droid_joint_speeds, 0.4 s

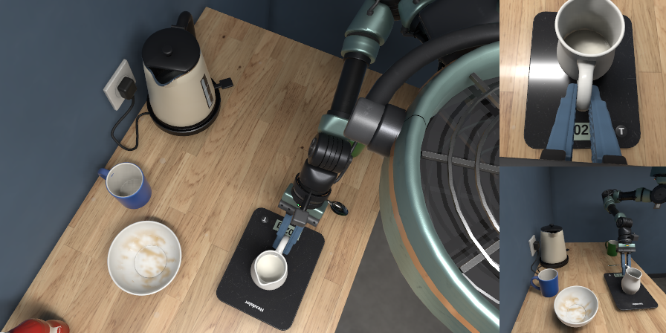R joints 44 87 -120 136 -125 39 17, 296 230 70, 4 56 -83, 100 -7 0, 12. Torso joints 696. Camera 293 417 947, 14 -33 -93, -91 -42 1

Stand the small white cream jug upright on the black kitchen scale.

[-0.01, 0.00, 0.00, -0.01, 0.00, 0.01, 0.00, 0.44, 0.000]
